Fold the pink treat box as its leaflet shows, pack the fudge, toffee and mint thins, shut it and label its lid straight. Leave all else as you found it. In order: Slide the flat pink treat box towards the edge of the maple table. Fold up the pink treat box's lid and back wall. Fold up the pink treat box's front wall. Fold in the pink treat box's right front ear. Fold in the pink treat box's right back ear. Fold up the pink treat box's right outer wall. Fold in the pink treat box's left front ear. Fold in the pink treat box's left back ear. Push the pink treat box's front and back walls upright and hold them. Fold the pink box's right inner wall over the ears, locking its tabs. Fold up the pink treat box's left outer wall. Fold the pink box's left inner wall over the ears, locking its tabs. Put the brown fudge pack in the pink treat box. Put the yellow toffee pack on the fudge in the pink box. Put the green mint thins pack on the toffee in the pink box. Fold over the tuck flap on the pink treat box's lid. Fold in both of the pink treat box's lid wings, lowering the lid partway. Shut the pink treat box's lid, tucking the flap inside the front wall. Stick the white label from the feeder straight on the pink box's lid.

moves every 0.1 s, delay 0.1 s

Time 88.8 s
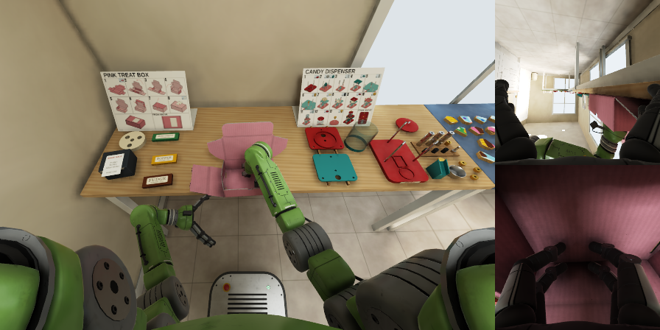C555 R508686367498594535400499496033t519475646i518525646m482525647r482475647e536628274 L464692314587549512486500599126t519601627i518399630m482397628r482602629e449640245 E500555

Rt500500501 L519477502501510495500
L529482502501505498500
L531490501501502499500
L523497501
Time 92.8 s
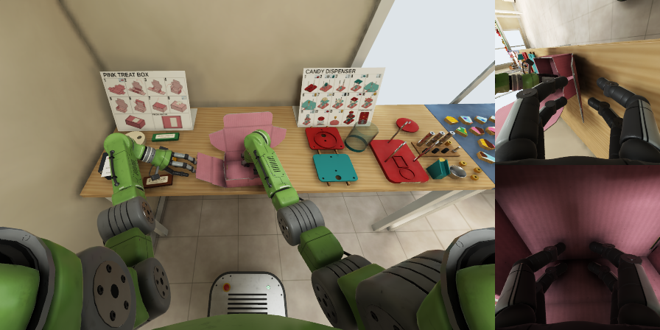C555 R507686382498594535400499494034t518475646i518526646m482525647r482475647e533623287 L438663360575565506434575508035t519532647i518481647m482479647r482522647e426611289 E500555

L493493510492494501500t500487500i500504500m500505500r500494500
L498497503497497501500i500501500m500501500r500498500
Lt500494498i500512496m500513496r500487496
Lt500497500i500501500m500502500r500499500
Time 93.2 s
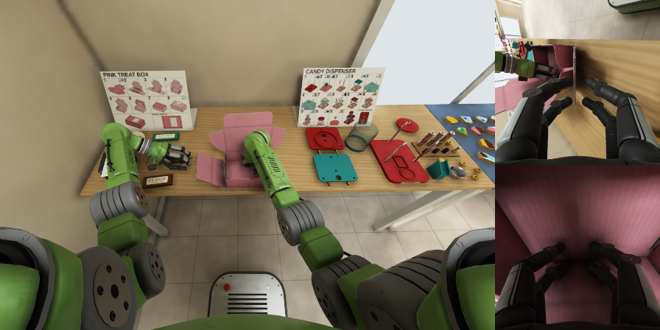C555 R507686381497594535400499494034t518475646i518525646m482525647r482475647e534623286 L436662363574567504433574496018t519518647i518485647m482484647r482515647e424608292 E500555

Rt500500501i500500501 Lt500495498i500505498m500505498r500495498
Lt500490496i500511495m500510495r500490495
Lt500499501i500497501m500496501r500503501
Lt500503502
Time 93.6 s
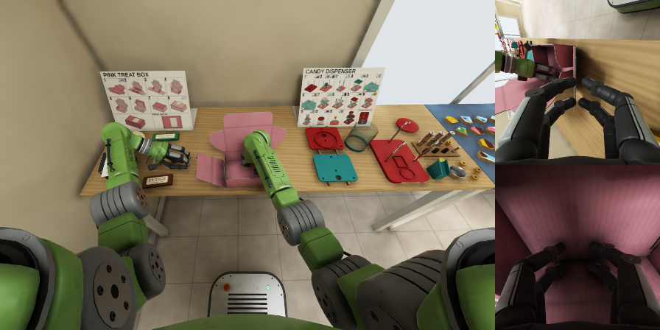C555 R507686382497594535400499494034t518475647i518525647m482525647r482475647e533623286 L436661363574567505433574496003t519511644i518493644m482493644r482507644e424608292 E500555

hold
Li500496501m500497501
hold
Rt501499500 Lr500501500
hold
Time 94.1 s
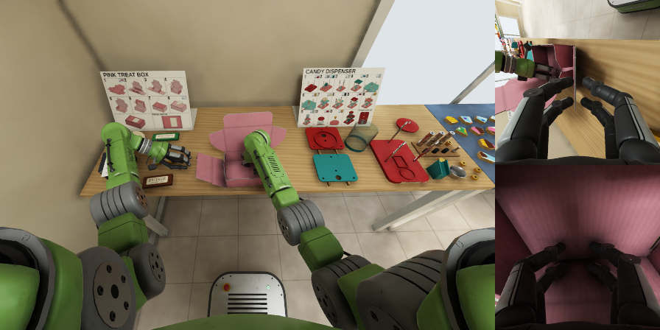C555 R507686382497594535400499494034t519475647i518525647m482525647r482475647e534623287 L436661363574567505433574496012t519514646i518486646m482486646r482514647e424608292 E500555

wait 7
Rt500500499
Ri500499500
hold
hold
Rt500500501
Ri500500501
hold
hold
hold
hold
hold
L502499499
Rt499500501 L503499499
Ri500500499
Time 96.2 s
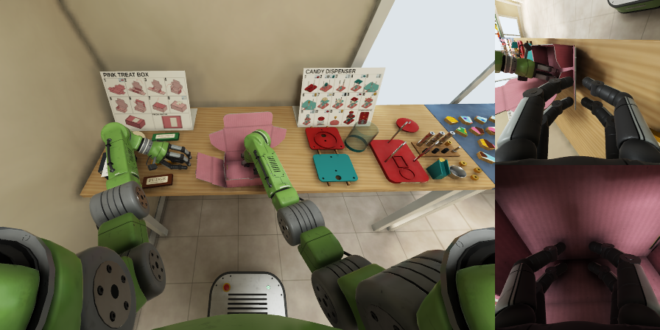C555 R507686382497594535400499495034t519475647i518525647m482525647r482475647e534623286 L436661363574567505433574496012t519514646i518486646m482486646r482514647e424608292 E500555

Ri500500499
Rt500499500i500499500
Ri500500501
Rt501498500
hold
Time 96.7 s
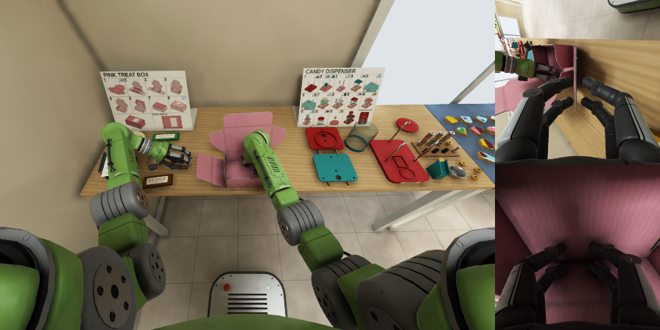C555 R507686381498594535400500494032t518475646i518524646m482525647r482475647e533623287 L436661364574567505433574496012t519514646i518486646m482486646r482514647e425608292 E500555

R503505498t501498500
hold
Rt501498501
Ri500502501
hold
Ri500502501
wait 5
Ri500503502
Rt501497501
hold
hold
L499521497500499500500
L501539495500497499500
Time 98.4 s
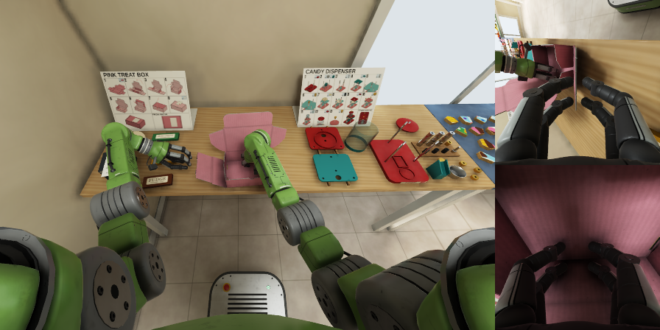C555 R507686382498594535400500494033t519475647i518524647m482525647r482475647e533623287 L436662364574567505433574496012t519514646i518486646m482486646r482514647e425608292 E500555

Rt500498501 L514538496500498498500
Ri500504501 L528521501501499497500
L536501502501500496500
L537485502501500495500
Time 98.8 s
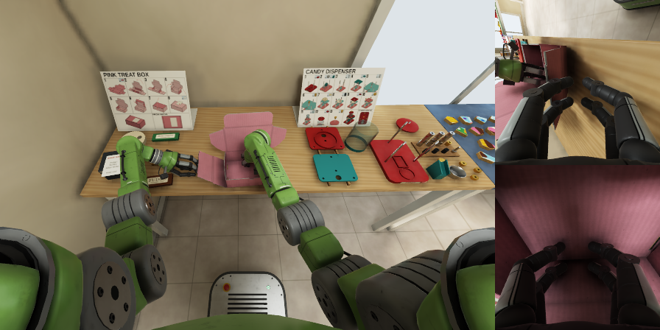C555 R507686382498594535400500494033t519475647i518524647m482525647r482475647e534623287 L444675363577564506436577495012t519514646i518486646m482486646r482514647e427616291 E500555

L536476503501499494500
Rt500498500i500504501 L535476503500500492500
L536481503500500491500
L538488503501500491500
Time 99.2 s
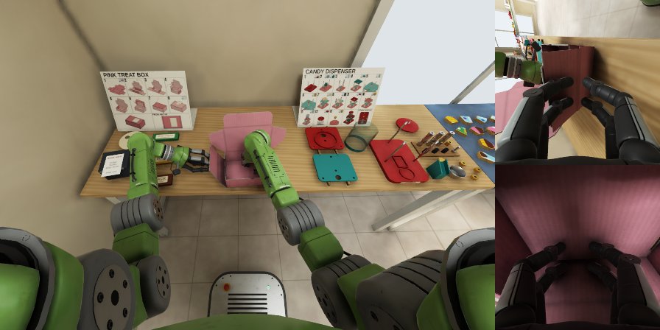C555 R507686382498594535400500494033t519475647i518525647m482525647r482475647e533623287 L458665364582556507444583495012t519514646i518486646m482486646r482514647e432616289 E500555

L534498502501500492500
Rt499498501 L527505502501500493500
L515511501
L505514501
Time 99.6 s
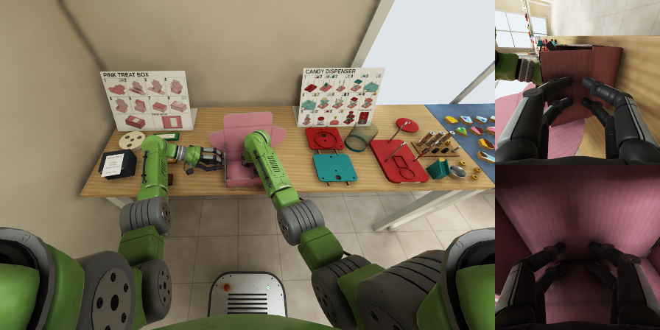C555 R507686382498594535400499494034t518475647i518525646m482525647r482475647e533623287 L471665366588547508453588496012t519514646i518486646m482486646r482514647e437618288 E500555

L501515501
L500516500
Ri500505501 L501515499
Rt501499500 L502514499i500499501
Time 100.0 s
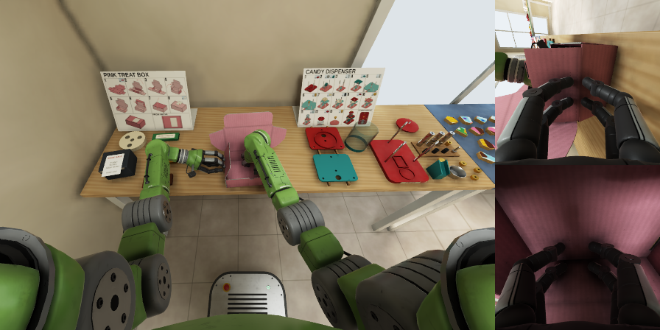C555 R507686382498594535400500494034t518474647i518524646m482525647r482475647e534623287 L471671366588546508454589496012t519514646i518486646m482486646r482514647e437620290 E500555

L503514499m500499501
L504513499500500502500
L505509498499500509500
Rt500502500 L507505498497500516500i500505500m500504500
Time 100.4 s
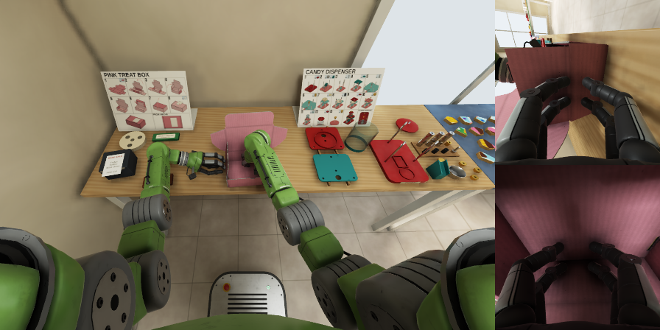C555 R507686382498594535400500494037t518473647i518526646m482525647r482475647e534623287 L470674367588547508453588497018t519514646i518480648m482480648r482514647e436621292 E500555

L508503498497500520500i500508499m500507499
Rt500502500 L508504499497500521500i500509499m500508499
Rt500502500 L508505498497500521500m500509498
L508506498497500521500i500510498m500509498
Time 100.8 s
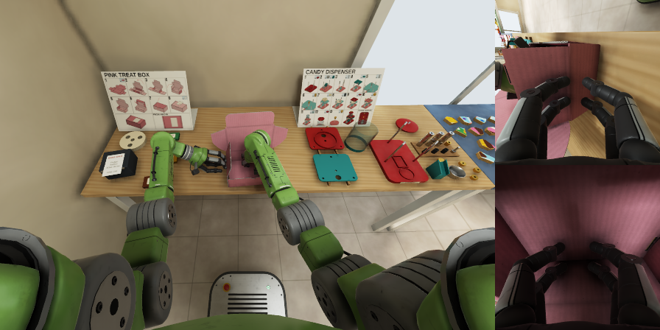C555 R507686382498594535400500494036t518474647i518526646m482525647r482475647e534623288 L471672367573568507432573495017t519514646i518482647m482482648r482514647e440619289 E500555

Ri500502502 L508507499497500522500
L508509498496500522500i500509499m500508498
Rt501501500 L508510498496500521500i500509499
Ri500501501 L508511498497500521500t500503500i500505499m500504499r500503500
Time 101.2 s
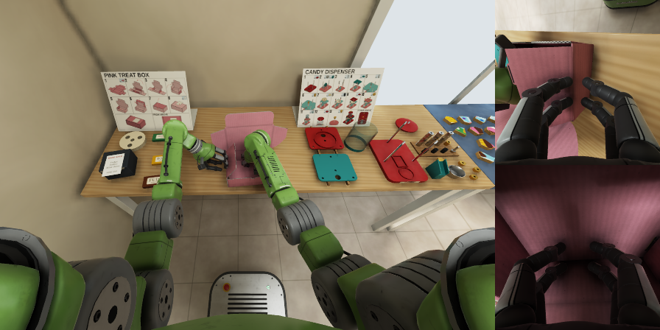C555 R507686383497594535400499494035t518475647i518526647m482525647r482475647e533623288 L472671368552585505415552493013t519514646i518485646m482486646r482514647e445617288 E500555

Rt500499500 L508514498497500522500i500503500m500502500
L508518498497499522500i500501501m500500501
L506523498497499521500m500499501
Ri500500501 L504529498497500520500i500498502m500497502
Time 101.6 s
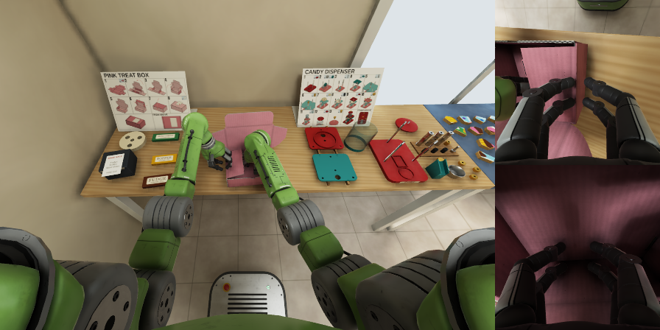C555 R507686383497594535400499494036t519475647i518527647m482524647r482475647e533623288 L474671368526596504404527492012t519517647i518489644m482489644r482517647e452615290 E500555

Ri500499500 L503539498496500520500i500495504m500493503
Rm500502500 L502546498496499518500t500497500i500490507m500489506r500497500
R499504505499500500500i500498499m500503500 L499503505499500500500t500497499i500490508m500490507r500496499
R498504507m500503500 L497503505499500496500t500497499i500487511
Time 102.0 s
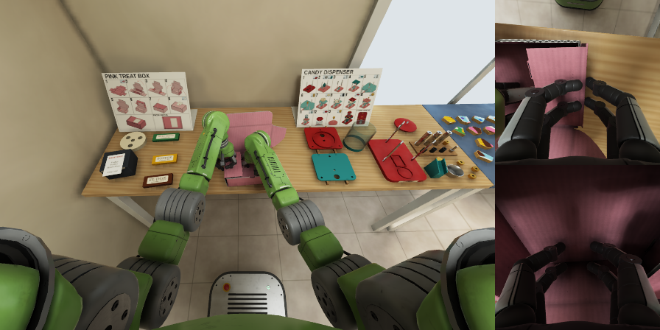C555 R506686383497594535400499495036t518475647i518527647m482524646r482475647e532623291 L475673371504600503400505492003t519518647i518499636m482499636r482519647e458613296 E500555

Ri500498500m500503500 Lt500499499i500488507m500488507r500498499
Ri500499500m500503500 L499509499t500502501i500489506m500489505r500501500
L500509497500500501500i500489505r500501500
Li500488505m500489504r500501500
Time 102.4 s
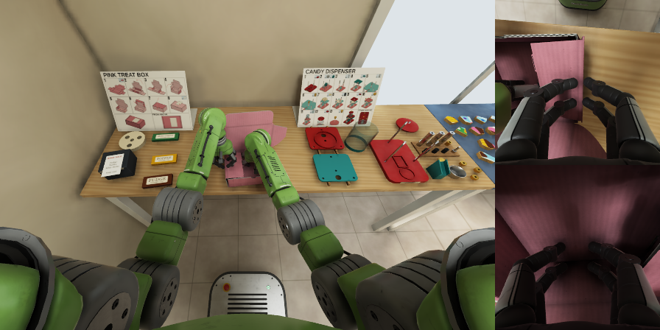C555 R507686382497594535400499495033t518475646i518524647m482525646r482475647e533623288 L476671370509600502401509492009t519517647i518492642m482491643r482517646e458612292 E500555

R505501499500498500500 Li500486506m500487505
R511500499500496499500 Li500484507m500486506
R514502499500496499500i500501500m500501500 Li500483507m500486505
R511507500m500499500 Li500481507m500486505
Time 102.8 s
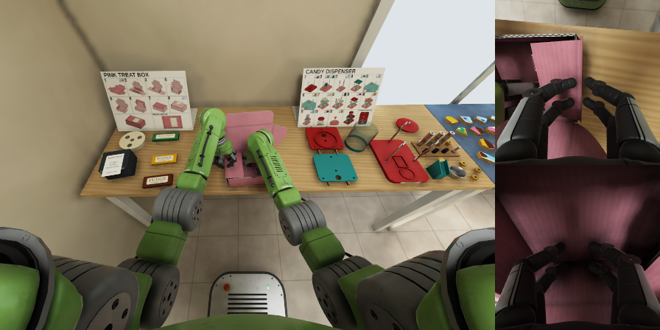C555 R510686382497594534400500491034t518475647i518525647m482527646r482475647e535623287 L476671370509600503401509492011t519517647i518490643m482487645r482517647e458612292 E500555

R507509500 L499511495499499496500i500481507m500488504
Ri500498500 L496512492500499490500i500481507m500492503
Rm500499500 L496513492500499490500i500483506m500501500
Ri500495500 L499514493499499495500m500507498
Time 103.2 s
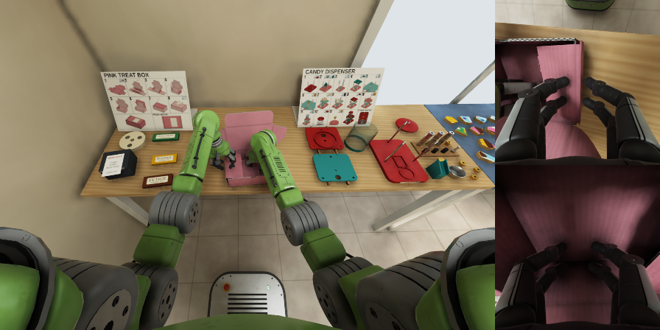C555 R511686383495594535401499490035t518477646i518529646m482526646r482475647e535624287 L475672368519598503402519491026t519517647i518476648m482474649r482517647e455613291 E500555

Rt500497501 L502516496499499503500i500499501m500509497
Rt500496501i500494500 L505521497498499511500i500510497m500510497
Ri500493500 L505525498498500515500i500513496m500509498
Rt500495501 L503527499498500516500t500498500m500505499
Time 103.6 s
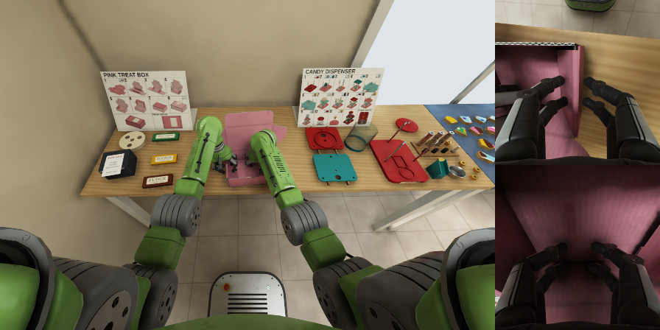C555 R511686383495594534400499490035t518477646i518529646m482525646r482475647e536624287 L477678367513599502401513490027t519517647i518475649m482478647r482517647e456615290 E500555

Rt500495502i500492500 L500521499498499512500t500497499i500506498m500503499r500498499
Rt500495502i500492500 L497509499499499507500t500492497i500513496m500510497r500490497
Rt500494502i500491500 Lt500487494i500523491m500520492r500481492
R503509498 Lt500481491i500533485m500530486r500473487
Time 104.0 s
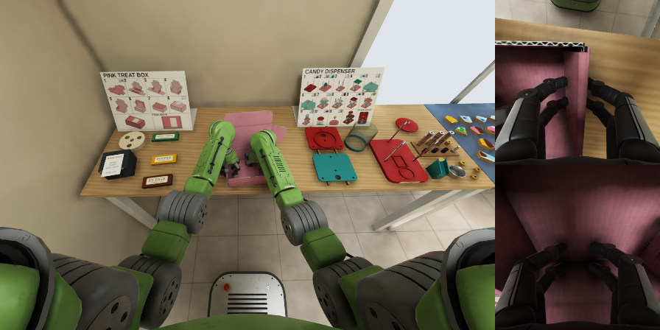C555 R511686383495594535400498490033t518477646i518526647m482525646r482475647e535624287 L477684367500600500401500490020t519514646i518478647m482479646r482515646e460616292 E500555

Rt500494502 Lt500477488i500540479m500537481r500468482
Rt500494502 Li500538480
Lt500493497i500512495m500511496r500488495
Lt500505502i500490503m500491503r500505502
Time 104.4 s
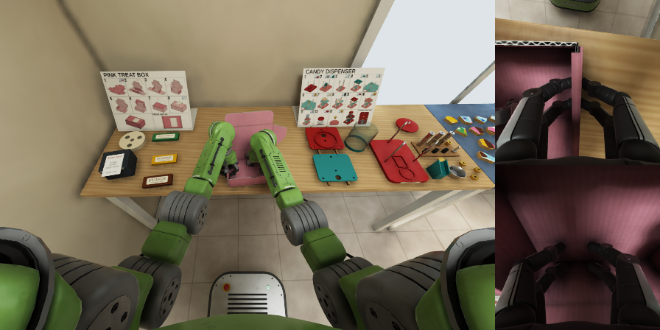C555 R511686382496594535400499490031t518475647i518523647m482525646r482475647e536624287 L477684367500600500401500490003t519508644i518489644m482489643r482508643e461616292 E500555

Ri500497500 Lt500506502i500490503m500490503r500506502
Ri500498500 Lt500506501i500490502m500490502r500507501
Lt500509501i500492501m500492501r500509501
Ri500499500 Lt500511501i500492500m500491501r500511501
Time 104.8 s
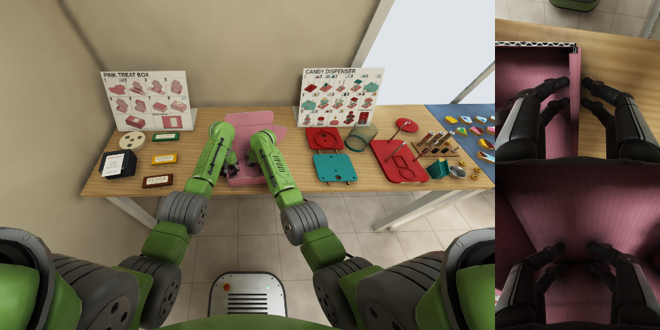C555 R511686382496594535400500490032t518475647i518522647m482525646r482475647e536624287 L476685367499600500401499490020t519515645i518479646m482479646r482515645e461616292 E500555

Lt500509501i500495500m500494501r500509501
Ri500500501 Li500499500m500498501r500506501
Ri500501500 Lt500502500m500501500
Lr500502500
Lt500501500
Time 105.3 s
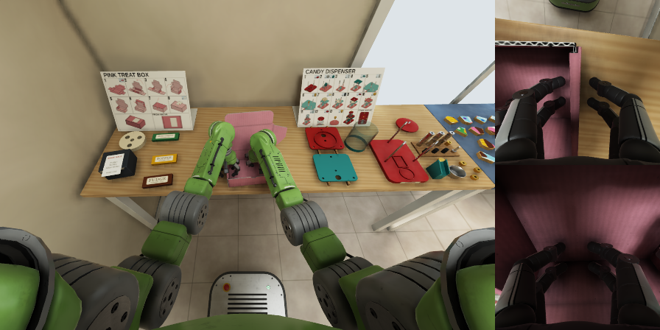C555 R511686382496594535400500490032t518475647i518523646m482525646r482475647e535624287 L476684367499600500401499490035t519525646i518474646m482474647r482525647e460616292 E500555

Ri500501500 Lr500501500
hold
Ri500501501
Ri500502501
hold
Rt501494501
L500501500
Ri500503501
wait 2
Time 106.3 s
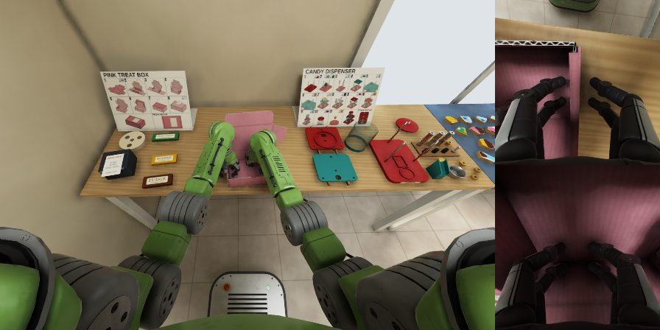C555 R511686382496594535400500490032t519475646i518524646m482525646r482475647e535624287 L476685367499600500401499490036t519526646i518474646m482474646r482526646e460616291 E500555

Ri500504502 L501484501i500501500r500499500
Rt500494502 L501468502t500496499i500506499m500506499r500494499
L501461503500499500500t500499500i500501500m500501500r500499500
Ri500505502 L499464502
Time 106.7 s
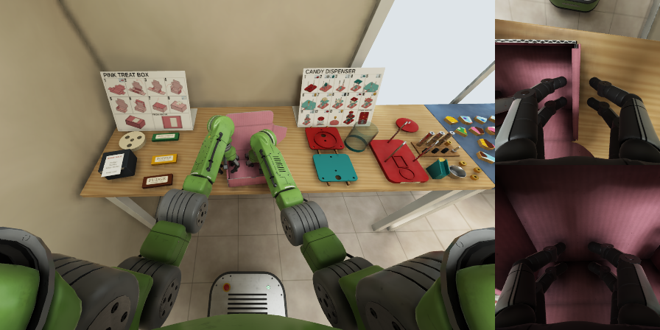C555 R511686382496594535401500490032t518475646i518524646m482525646r482475647e535624287 L476676367499600500401499489031t519524646i518477646m482477646r482523646e460614291 E500555

L492473502
L485484501
L487497500
Ri500506502 L493506500500500499500
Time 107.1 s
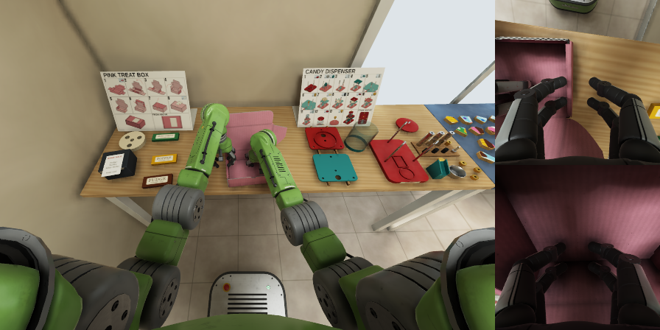C555 R511686382496594535400499490032t518475646i518524646m482525646r482475647e535624287 L472666368499600500401499488033t519525646i518476646m482475646r482524646e459609292 E500555

L498512500
Rt500493502 L500516500500500500500
Ri500507502 L501517499
L500521499i500498501
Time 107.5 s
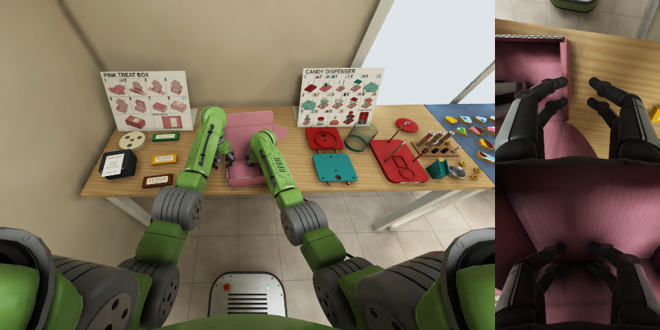C555 R511686383496594535400499490033t518475646i518524646m482525646r482475647e535624287 L471670369501600501401501489031t519525646i518478645m482477645r482525646e458610292 E500555

Rt501494502 L498521499i500496502m500496502
L497520498i500494504m500494503
Rt501496501 Li500493505m500493504
Li500492505
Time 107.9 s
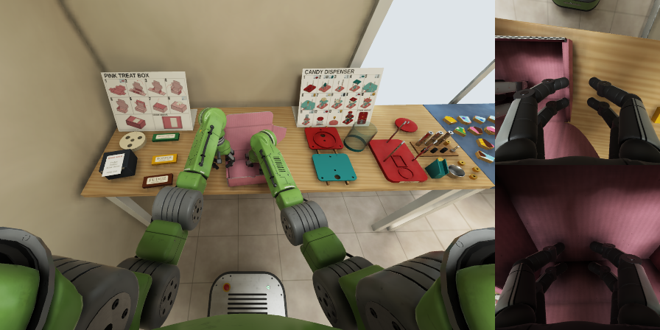C555 R511686384496593535400499490037t518474647i518527647m482525646r482475647e535624289 L472671370502600502401502489029t519525646i518479643m482479644r482525646e457611294 E500555

R501507500t501497501i500503501 L497517498i500491506m500492505
R501493500 L497503498i500490506m500491505
R501476500 L496489498498498503500t500504500i500486506m500487505r500504500
R500460502500500500500t500501500i500499500 L487487493499493502500t500509500i500480503m500482502r500509500
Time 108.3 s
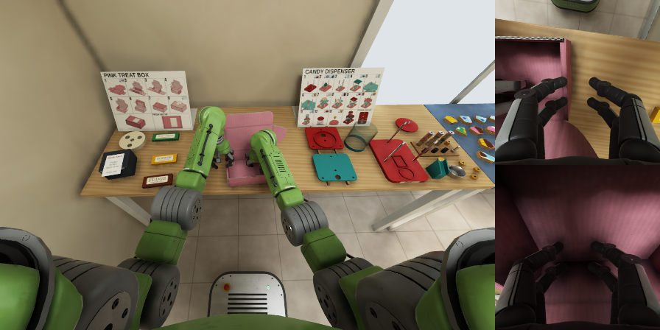C555 R512684382496594534401500490041t519471648i518529648m482525646r482475647e535623287 L471669368502600500401502488034t519525646i518475647m482474647r482525646e457610292 E500555

R503457497t499505499i500495499m500498500r500502500 L477487488501486501500t500514500i500483499m500483499r500514500
R517463488500503502500t499507498i500492498m500495499r500505499 L471491483501483501500t500516500i500488497m500487498r500517500
R533473481499506504500t500504499i500496499m500499500r500502500 L470494484500482500500t500514500i500492497m500491498r500516500
R543479480498508506500m500500501 L470497486499482500500t500509500r500510500
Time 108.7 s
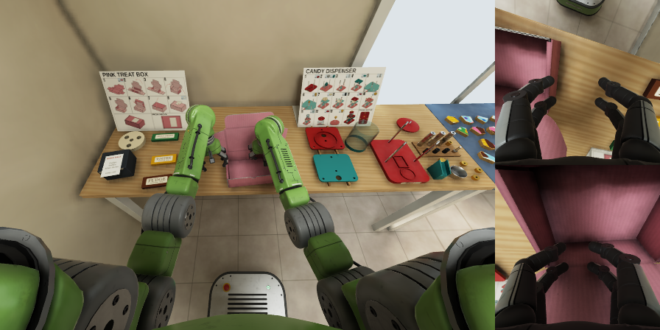C555 R517668379495594534400498493031t518477647i518523647m482522646r482478646e537620283 L461665363501600501405501469071t519542647i518455647m482455648r482541647e455609286 E500555

R545482483497509506500m500501501 L471499488499482500500
R545483485497510506500 L471501490500482500500i500499500
R545482485498510506500 L471502489500482500500
R545480484498510505500 L470502488500482501500e491505492
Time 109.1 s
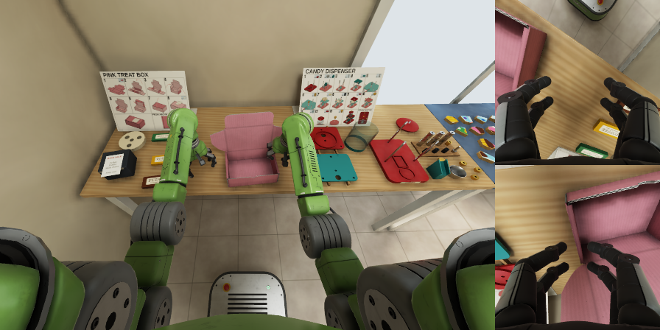C555 R535660372491594533401489506030t519477647i518523646m482523647r482478647e545619277 L448665359501600501417501445080t519548647i518452646m482452647r482547647e449609282 E500555

R546480484498510505500 L470502487500483501500
R545481484499509505500 L471503488500483500500
R545482484499509505500 L471504489500482500500
R545482484499509504500 L471505490499482500500
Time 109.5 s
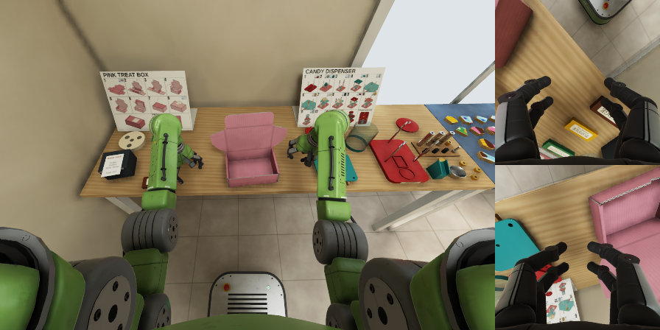C555 R554652365488594533404481520030t519477647i518523646m482523647r482477647e551617272 L436666354501600501434501425080t519548647i518452646m482452647r482547647e446611278 E500555

R545481484499508503500 L471505490499483500500
R544481482499507503500 L472505490500483501500
R543481481499507503500e514494497 L472505489500482501500
R542481479500507502500e514497497 L472504489500482500500
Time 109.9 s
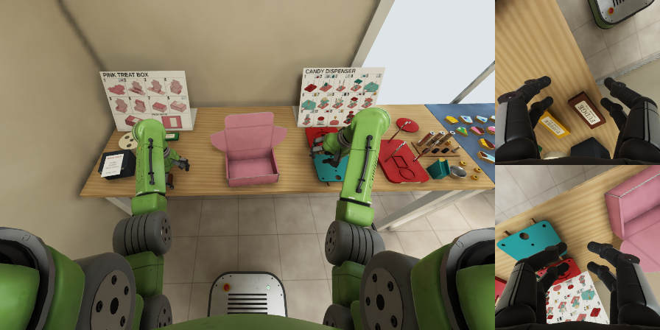C555 R573643358487593533408476531030t519477647i518523646m482523647r482477647e557613269 L424669350501600500455501411080t519548647i518452646m482452647r482547647e442611275 E500555

R539482480500506501500e513497498 L473505489500483500500
R525489486e509498500 L473506489500482501500
R509495495e504499501 L473506489500482501500
Re501500501 L473505490500483501500
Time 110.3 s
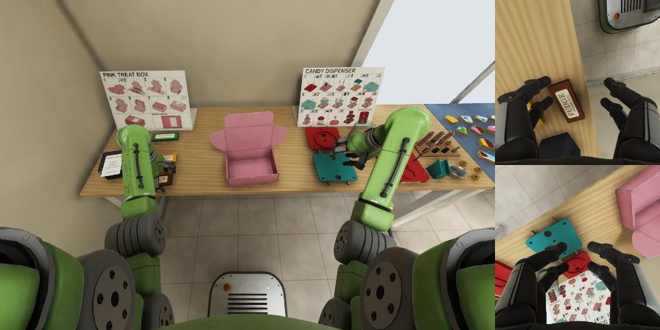C555 R586637352487593534411474537030t519477647i518523646m482523647r482477647e562612268 L412670346501600500481501402080t519548647i518452646m482452647r482547647e438611274 E500555

L473504490499483501500
R499500499 L473504489499482500500
L476503489500483500500
L485501492500490501500
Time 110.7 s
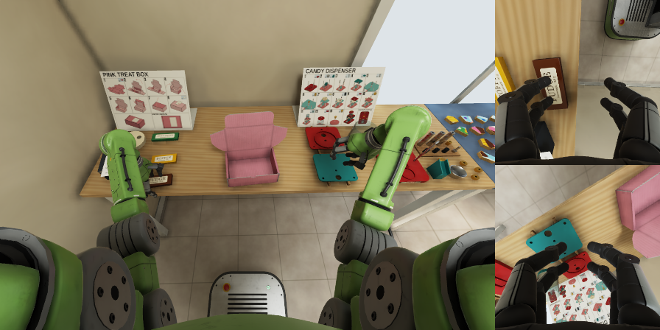C555 R586637352487593534411475537030t519477647i518523646m482523647r482477647e562612268 L399673341501600500509499400080t519548647i518452646m482452647r482547647e434611273 E500555

hold
hold
hold
B501500500
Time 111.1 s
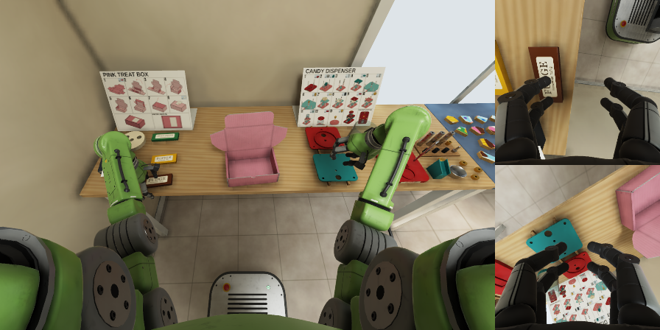C555 R586637352488593534411475537030t519477647i518523646m482523647r482477647e562612268 L398673341500600499512499401080t519548647i518452646m482452647r482547647e434611273 E500555

B508500501
B520499503
B531498505
L500503505500499500500 B535498506
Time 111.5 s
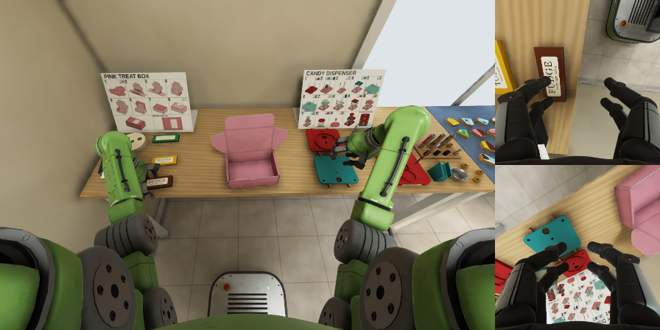C555 R586636353488593535411474537030t519477647i518523646m482523647r482477647e562612270 L398672342500600500512500401080t519548647i518452646m482452647r482547647e434611274 E500555

L501503505 B532499506
L501501501500500500500 B522500504
hold
hold
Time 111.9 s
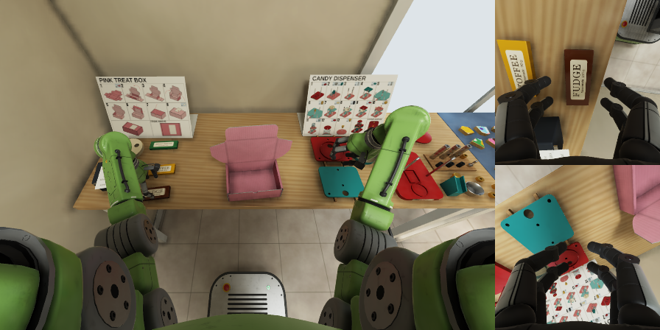C556 R586638350487594533411475537030t519477647i518523646m482523647r482477647e562611264 L398674339500600499512499401080t519548647i518452646m482452647r482547647e433611268 E500555

hold
hold
hold
hold
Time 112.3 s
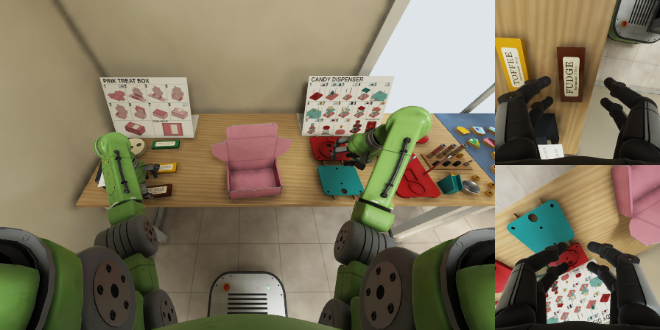C555 R586636353488593535411474537030t519477647i518523646m482523647r482477647e562612271 L398672342500600501512501401080t519548647i518452646m482452647r482548647e434611275 E500555

hold
hold
hold
hold
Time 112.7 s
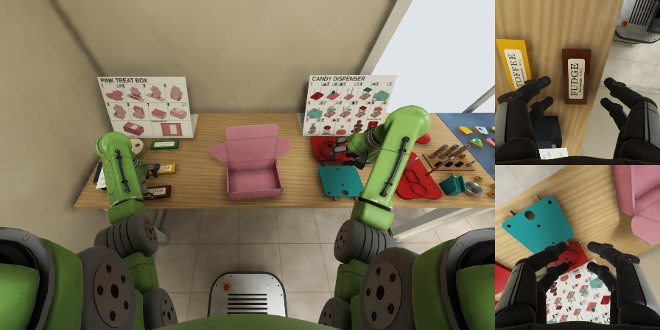C556 R586638351487593534411475537030t519477647i518523646m482523647r482477647e562612267 L398673340500600500512500401080t519548647i518452646m482452647r482548647e434611271 E500555

L499515500
L499532504
L499537504
L499531502
